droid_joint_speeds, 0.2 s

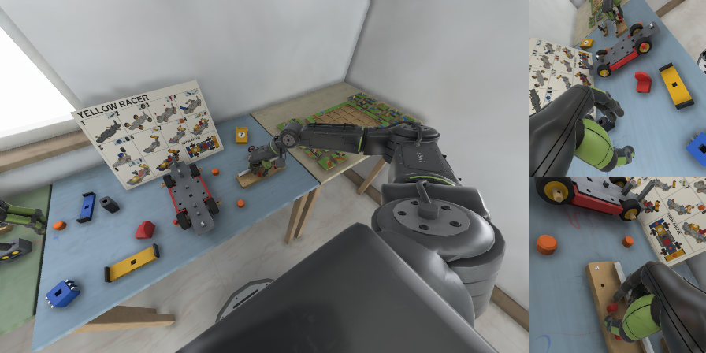R joints 58 64 -76 99 83 -41 -16, 483 -263 34, 0 0 -100, 70 72 0, 13, tips 15 27 124, 16 66 125, 6 44 74, -10 40 66, -21 39 59. L joints 81 63 -77 74 119 -80 -70, 502 356 179, 1 1 -100, -20 98 1, 45, tips 15 -17 124, 23 -77 126, 6 -77 125, -10 -40 66, -21 -39 59. Torso joints 362. Base. Camera 87 -40 584, 53 -33 -78, -53 -85 0

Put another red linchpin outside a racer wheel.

[0.00, 0.00, 0.00, -0.01, 0.01, 0.00, -0.01, 0.89, 0.000, 0.013, 0.000, 0.001, -0.006, 0.000, 0.000, 0.000, 0.000, 0.000, 0.000, 0.000, 0.000, 0.000, 0.000, 0.00, 0.00, 0.00, 0.00, 0.00, 0.00, 0.00, 0.53, 0.000, 0.000, 0.000, 0.000, 0.000, 0.000, 0.000, 0.000, 0.000, 0.000, 0.000, 0.000, 0.000, 0.000, 0.000, 0.000, 0.000, 0.000, 0.00]
